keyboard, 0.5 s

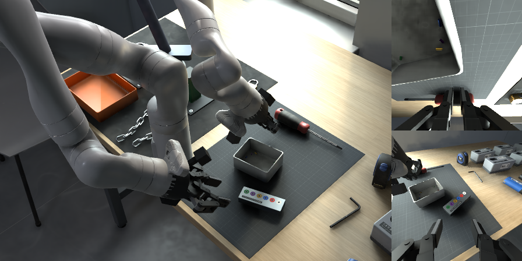R -25 892 698, 73 64 23, 30 0 -95, 53. L 117 938 939, 41 85 32, -62 0 79, 13. Camera 981, -6 71 71, 100 8 0

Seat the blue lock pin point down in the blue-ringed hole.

L> a13 r18 s14 k10 q17 l1 x3
